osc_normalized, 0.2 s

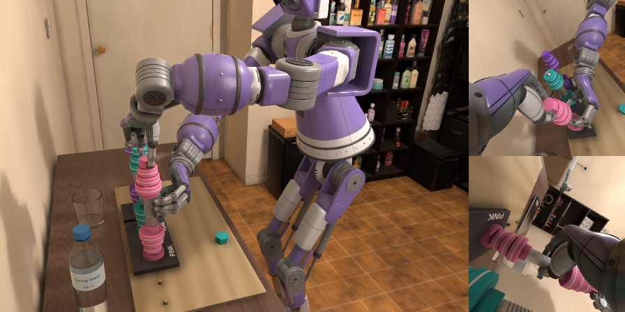R 570 302 158, 88 44 -15, -45 89 0, 26, tips 15 26 125, 21 66 126, 4 67 125, -13 67 121. L 579 304 290, 0 0 -100, -27 96 0, 18, tips 15 -23 124, 15 -68 126, 7 -44 63, -11 -43 56. Base. Camera 666 1133 677, -30 -85 -42, -95 32 3

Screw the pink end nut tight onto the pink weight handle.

[0.000, 0.000, 0.000, 0.000, 0.000, 0.000, 0.54, 0.000, 0.000, 0.000, 0.000, 0.000, 0.000, 0.000, 0.000, 0.000, 0.000, 0.000, 0.000, -0.004, 0.001, -0.001, 0.007, 0.003, 0.512, 0.58, 0.002, 0.008, 0.000, 0.000, -0.016, 0.001, 0.000, 0.000, 0.000, 0.000, 0.000, 0.000, 0.000, 0.000, 0.000]
